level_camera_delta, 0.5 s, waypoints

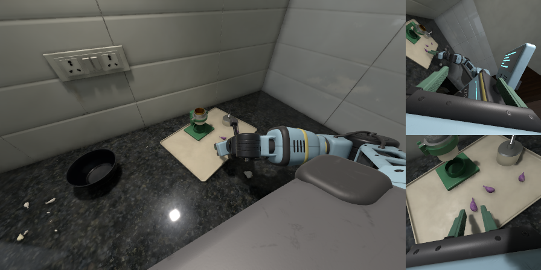R 79 471 402, -27 74 62, 93 2 38, 33. L -327 82 89, 93 5 35, 26 -78 -57, 110. Base. Head -27 45. Camera 514, 0 71 71, 100 0 0

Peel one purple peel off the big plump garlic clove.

R500499500500500500500 L643545618435506505500 B500500500
